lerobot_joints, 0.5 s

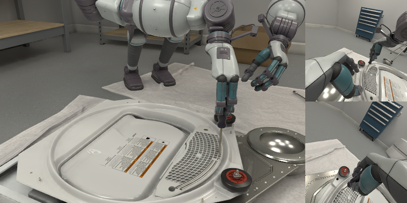R joints 96 22 -63 78 15 -79 78, 957 -99 276, 0 1 -100, 88 -47 0, 14, tips 21 40 153, 33 76 154, 8 73 154. L joints 88 48 -70 93 70 -18 44, 824 96 283, -7 -71 -70, -100 9 0, 46, tips 21 -25 153, 34 -91 155, 9 -92 154. Torso joints 18. Camera 1542 -504 600, -86 30 -41, 33 94 0
{"right_j1.pos": 95.8, "right_j2.pos": 22.4, "right_j3.pos": -62.9, "right_j4.pos": 77.6, "right_j5.pos": 15.3, "right_j6.pos": -79.3, "right_j7.pos": 78.1, "right_grip.pos": 12, "right_thumb_x.pos": 20.7, "right_thumb_y.pos": 40.1, "right_thumb_z.pos": 152.9, "right_index_x.pos": 33.5, "right_index_y.pos": 75.9, "right_index_z.pos": 154.0, "right_middle_x.pos": 8.0, "right_middle_y.pos": 73.4, "right_middle_z.pos": 154.0, "left_j1.pos": 88.1, "left_j2.pos": 48.2, "left_j3.pos": -69.8, "left_j4.pos": 93.1, "left_j5.pos": 69.8, "left_j6.pos": -18.5, "left_j7.pos": 44.3, "left_grip.pos": 39, "left_thumb_x.pos": 21.4, "left_thumb_y.pos": -24.6, "left_thumb_z.pos": 153.2, "left_index_x.pos": 33.8, "left_index_y.pos": -91.2, "left_index_z.pos": 154.5, "left_middle_x.pos": 9.3, "left_middle_y.pos": -91.7, "left_middle_z.pos": 154.2, "t1.pos": 17.7}

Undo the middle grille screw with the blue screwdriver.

{"right_j1.pos": 99.1, "right_j2.pos": 3.5, "right_j3.pos": -50.9, "right_j4.pos": 50.8, "right_j5.pos": 7.7, "right_j6.pos": -108.2, "right_j7.pos": 119.7, "right_grip.pos": 0, "right_thumb_x.pos": 22.6, "right_thumb_y.pos": 58.9, "right_thumb_z.pos": 147.0, "right_index_x.pos": 30.5, "right_index_y.pos": 62.0, "right_index_z.pos": 149.2, "right_middle_x.pos": 9.0, "right_middle_y.pos": 66.8, "right_middle_z.pos": 151.7, "left_j1.pos": 88.2, "left_j2.pos": 48.4, "left_j3.pos": -69.8, "left_j4.pos": 93.2, "left_j5.pos": 69.9, "left_j6.pos": -18.4, "left_j7.pos": 44.3, "left_grip.pos": 39, "left_thumb_x.pos": 21.6, "left_thumb_y.pos": -24.1, "left_thumb_z.pos": 153.3, "left_index_x.pos": 33.8, "left_index_y.pos": -91.3, "left_index_z.pos": 154.5, "left_middle_x.pos": 9.4, "left_middle_y.pos": -91.8, "left_middle_z.pos": 154.2, "t1.pos": 16.4}
